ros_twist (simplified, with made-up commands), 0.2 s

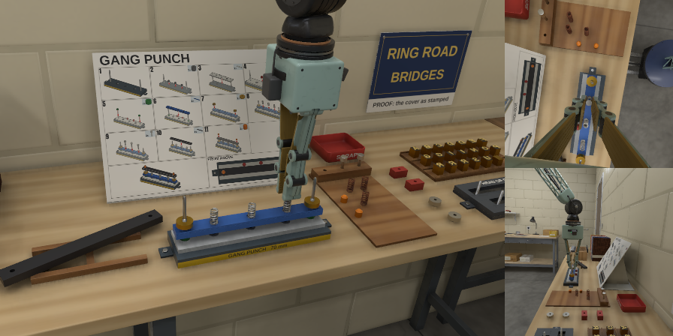R 796 303 105, 0 0 -100, -100 0 0, 14. Camera 142 645 533, 81 -33 -48, -35 -94 6

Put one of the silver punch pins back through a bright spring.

twist: {linear: {x: 0.000, y: 0.000, z: -0.017}, angular: {x: 0.00, y: 0.00, z: 0.00}}
gripper: {position: 0.032}
